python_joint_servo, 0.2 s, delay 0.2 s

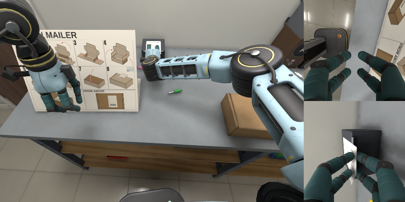R joints 88 13 -116 70 -163 59 108, 730 -91 78, 93 -14 -34, -34 5 -94, 0, tips 19 -7 132, 19 8 132, -19 6 132, -19 -11 131. L joints 113 55 -97 118 -70 96 63, 387 186 176, -7 0 -100, 100 0 -7, 11, tips 19 14 131, 19 -13 131, -19 -14 131, -19 13 131. Torso joints 633. Base. Head -7 53. Camera 127 -8 504, 59 -8 -80, -13 -99 0
right.servo_j([1.543, 0.224, -2.026, 1.214, -2.846, 1.024, 1.885])
right.gripper.move(0.000)
right.move_thumb(0.019, -0.007, 0.132)
right.move_index(0.019, 0.008, 0.132)
right.move_middle(-0.019, 0.006, 0.132)
right.move_ring(-0.019, -0.011, 0.131)
left.servo_j([1.967, 0.956, -1.693, 2.066, -1.217, 1.672, 1.108])
left.gripper.move(0.011)
left.move_thumb(0.019, 0.014, 0.131)
left.move_index(0.019, -0.013, 0.131)
left.move_middle(-0.019, -0.014, 0.131)
left.move_ring(-0.019, 0.013, 0.131)
torso.move(0.633)
base.move(0.000, 0.000, 0.000)
head.move(-0.126, 0.929)

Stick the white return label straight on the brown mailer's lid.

right.servo_j([1.595, 0.276, -2.009, 1.350, -2.825, 1.098, 1.870])
right.move_thumb(0.019, 0.003, 0.125)
right.move_index(0.019, -0.008, 0.123)
right.move_middle(-0.019, -0.010, 0.123)
right.move_ring(-0.019, 0.005, 0.124)
left.servo_j([1.967, 0.957, -1.693, 2.068, -1.217, 1.672, 1.109])
left.gripper.move(0.012)
left.move_index(0.019, -0.014, 0.131)
head.move(-0.128, 0.929)
